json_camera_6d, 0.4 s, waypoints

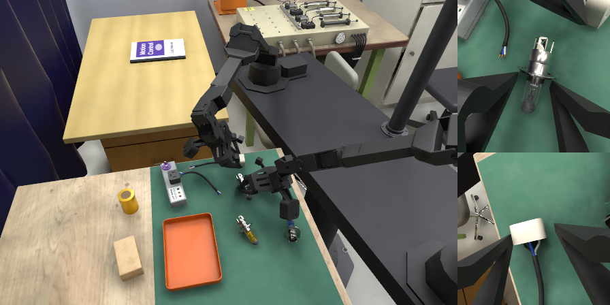R 27 22 951, 47 57 68, 8 73 -67, 48. L 51 102 879, -61 37 70, 74 -5 67, 38. Camera 716, 0 -70 -71
{"right": {"position": [0.027, 0.022, 0.951], "rotation": [0.878, -0.374, -0.298, 0.084, 0.735, -0.673], "gripper": 0.048}, "left": {"position": [0.051, 0.102, 0.879], "rotation": [-0.283, -0.927, 0.245, 0.739, -0.048, 0.673], "gripper": 0.038}}

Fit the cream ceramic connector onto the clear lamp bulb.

{"right": {"position": [0.026, 0.024, 0.953], "rotation": [0.847, -0.414, -0.333, 0.091, 0.732, -0.676], "gripper": 0.048}, "left": {"position": [0.051, 0.102, 0.879], "rotation": [-0.283, -0.927, 0.245, 0.739, -0.048, 0.672], "gripper": 0.038}}
